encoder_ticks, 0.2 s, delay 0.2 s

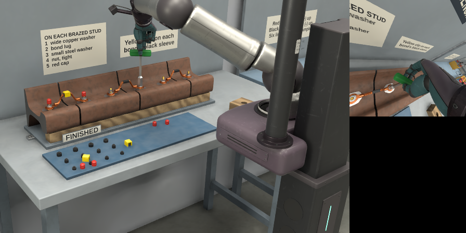R joints -50 62 -74 76 42 49 27, 684 58 1039, 0 -1 -100, 77 -64 1, 14, tips 14 33 123, 23 61 125, 6 63 125, -10 43 56, -22 42 51. Torso joints 706. Base. Camera -711 1003 1539, 71 -57 -41, -61 -79 4
1478,2748,1206,2911,2529,2601,2351,14,14,33,123,23,61,125,6,63,125,-10,43,56,-22,42,51,706,0,0,2048

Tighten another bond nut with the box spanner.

1526,2634,1323,2964,2569,2493,2057,0,17,62,110,21,46,119,5,48,118,-10,43,56,-21,42,51,706,0,0,2048
